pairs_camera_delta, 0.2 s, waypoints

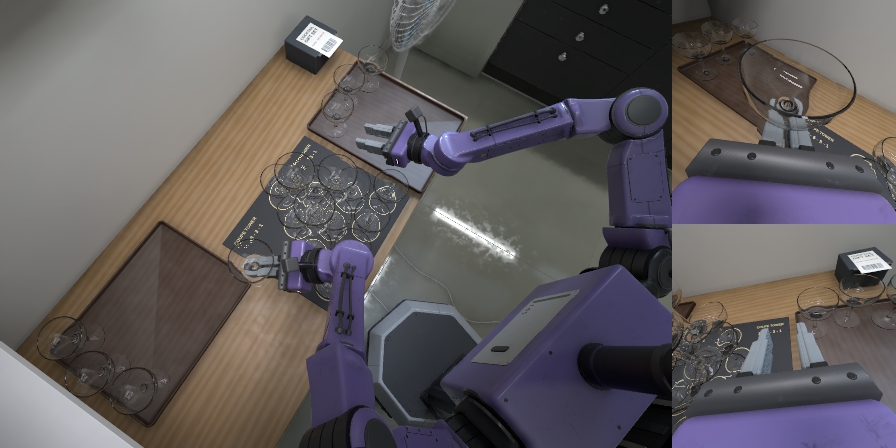R 72 -210 875, -82 -30 50, 48 -82 31, 36. L -168 91 750, -93 7 37, 5 -95 32, 10. Base. Camera 910, 6 -32 -95

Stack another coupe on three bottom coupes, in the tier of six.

R: position x=+0 y=-38 z=+17 rotation rx=-0.1 ry=+0.4 rz=+1.1 | L: position x=+68 y=-12 z=-5 rotation rx=-0.3 ry=+0.5 rz=+0.7 grip=-10 | base forward=+0 left=+0 turn_left=+0.0
